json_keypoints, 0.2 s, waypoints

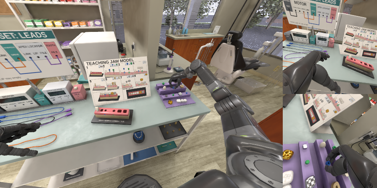R 560 -488 61, 0 0 -100, 81 59 0, 13, tips 15 32 125, 24 60 125, 6 60 125, -10 40 66, -22 39 59. L 355 266 173, 18 -68 -71, -97 -26 0, 96, tips 15 12 123, 21 -106 124, 4 -106 125, -13 -107 122, -28 -104 102. Base. Head -21 39. Camera 90 -30 512, 70 -27 -66, -35 -94 1
{"right": {"points": [560.2, -487.3, 181.3, 547.0, -497.2, 61.3, 573.5, -477.8, 61.3], "thumb": [15.0, 32.1, 125.0], "index": [23.8, 59.9, 125.3], "middle": [6.5, 60.1, 125.4], "ring": [-9.8, 40.1, 66.4], "little": [-21.7, 39.4, 59.2]}, "left": {"points": [333.2, 347.9, 257.3, 299.3, 250.9, 172.5, 411.4, 280.9, 172.6], "thumb": [15.0, 12.0, 123.1], "index": [21.1, -105.7, 124.2], "middle": [4.0, -106.2, 125.3], "ring": [-12.6, -106.9, 121.6], "little": [-28.2, -104.4, 102.2]}, "base": [0.0, 0.0, 0.000], "head": [-0.359, 0.688]}

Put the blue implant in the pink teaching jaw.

{"right": {"points": [560.5, -487.2, 179.9, 552.6, -493.2, 59.9, 568.7, -481.4, 59.9], "thumb": [16.0, 45.4, 120.9], "index": [22.8, 54.4, 123.8], "middle": [6.0, 54.0, 122.9], "ring": [-9.8, 40.0, 63.4], "little": [-20.7, 39.4, 57.2]}, "left": {"points": [333.5, 347.8, 257.4, 299.5, 250.7, 172.5, 411.6, 280.8, 172.6]}, "base": [-0.1, 0.0, 0.000]}
